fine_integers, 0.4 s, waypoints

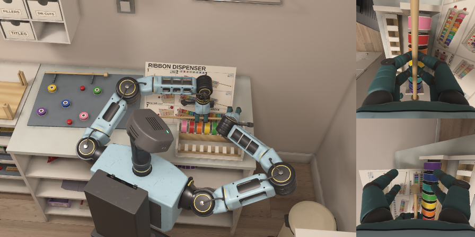R 540 -179 186, 74 4 -67, -63 -28 -72, 67, tips 19 -42 131, 19 42 131, -19 42 131, -19 -42 131. L 501 -36 156, 3 1 -100, 91 42 4, 0, tips 18 3 130, 19 -6 130, -19 -6 130, -19 3 131. Base. Camera -580 -422 1544, 58 27 -77, 44 -90 2
53979,-17875,18584,-19977,14619,-8498,6742,1859,-4164,13120,1857,4198,13121,-1857,4194,13083,-1857,-4190,13085,50051,-3559,15573,16794,26301,481,0,1801,293,13008,1857,-593,13043,-1857,-601,13038,-1857,312,13052,0,0,0

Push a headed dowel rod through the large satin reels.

53815,-17651,18717,-19985,14591,-8525,6701,1859,-4211,13137,1857,4190,13106,-1857,4228,13070,-1857,-4165,13084,49908,-3325,15659,16816,26328,474,41,1810,-1030,12320,1857,1420,11905,-1857,1395,11912,-1857,-1734,11819,467,-2237,-443
